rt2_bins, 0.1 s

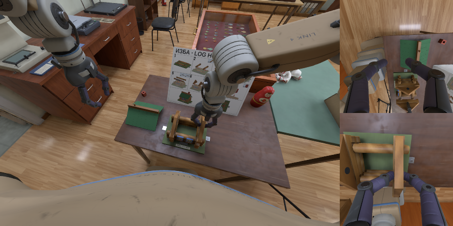R 330 -110 128, 0 -3 -100, -18 -98 3, 8, tips 0 -10 146, 0 15 146. L 341 274 255, 0 0 -100, 99 -17 0, 36, tips 0 26 146, 0 -26 146. Base. Head 5 57. Camera 90 7 578, 54 5 -84, 9 -100 0

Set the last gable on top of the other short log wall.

0 127 128 125 128 128 128 255 128 128 128 128 128 128 128 128 128 128 128 128 183 128 128 128 128 128 128 128 128 128 128 128
